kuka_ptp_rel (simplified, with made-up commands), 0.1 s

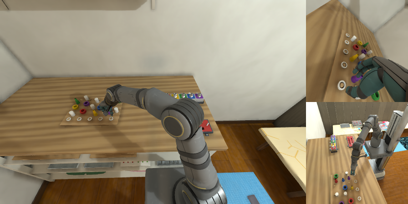R joints -24 29 24 85 -4 32 -14, 437 400 74, 0 -1 -100, 53 85 0, 32, tips 12 17 104, 20 62 105, 5 62 105. Torso joints 450. Base. Camera 20 157 584, 70 -2 -72, -3 -100 0

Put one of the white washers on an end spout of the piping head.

PTP_REL {A1 -0.11, A2 0.48, A3 -0.16, A4 0.78, A5 -0.17, A6 -1.23, A7 0.03}
GRIP(32.8)
